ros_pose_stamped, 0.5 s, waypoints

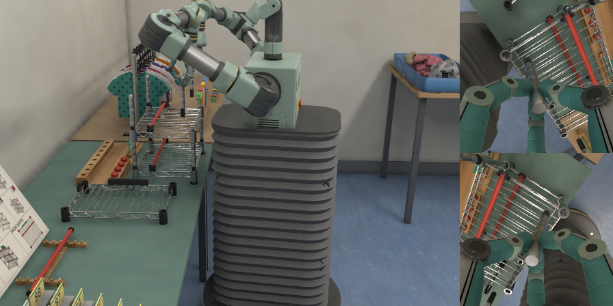R 380 -284 383, 18 2 -98, -98 -12 -18, 10, tips 0 -13 145, 11 6 145, -11 6 145. L 346 -1 383, 17 2 -99, 98 12 17, 10, tips 0 12 145, 11 -7 145, -11 -7 145. Base. Camera -153 1901 850, 16 -92 -35, -99 -17 0
right_pose: {position: {x: 0.3800, y: -0.2841, z: 0.3831}, orientation: {x: -0.744, y: 0.662, z: -0.060, w: 0.065}}
right_gripper: {position: 0.0097}
right_thumb: {thumb_x: 0.0000, thumb_y: -0.0131, thumb_z: 0.1449}
right_index: {index_x: 0.0114, index_y: 0.0059, index_z: 0.1451}
right_middle: {middle_x: -0.0111, middle_y: 0.0060, middle_z: 0.1450}
left_pose: {position: {x: 0.3455, y: -0.0014, z: 0.3833}, orientation: {x: 0.661, y: 0.746, z: 0.063, w: 0.056}}
left_gripper: {position: 0.0096}
left_thumb: {thumb_x: 0.0000, thumb_y: 0.0121, thumb_z: 0.1447}
left_index: {index_x: 0.0113, index_y: -0.0069, index_z: 0.1449}
left_middle: {middle_x: -0.0112, middle_y: -0.0066, middle_z: 0.1449}
base: {forward: 0.0000, left: 0.0000, turn_left: 0.000}

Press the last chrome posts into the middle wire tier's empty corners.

right_pose: {position: {x: 0.3358, y: -0.2853, z: 0.3822}, orientation: {x: -0.745, y: 0.662, z: -0.055, w: 0.061}}
right_gripper: {position: 0.0086}
right_thumb: {thumb_x: 0.0000, thumb_y: 0.0051, thumb_z: 0.1342}
right_index: {index_x: -0.0128, index_y: -0.0088, index_z: 0.1261}
right_middle: {middle_x: 0.0135, middle_y: -0.0078, middle_z: 0.1263}
left_pose: {position: {x: 0.3015, y: -0.0020, z: 0.3831}, orientation: {x: 0.661, y: 0.746, z: 0.062, w: 0.054}}
left_gripper: {position: 0.0087}
left_thumb: {thumb_x: 0.0000, thumb_y: -0.0074, thumb_z: 0.1323}
left_index: {index_x: -0.0136, index_y: 0.0077, index_z: 0.1265}
left_middle: {middle_x: 0.0135, middle_y: 0.0078, middle_z: 0.1265}
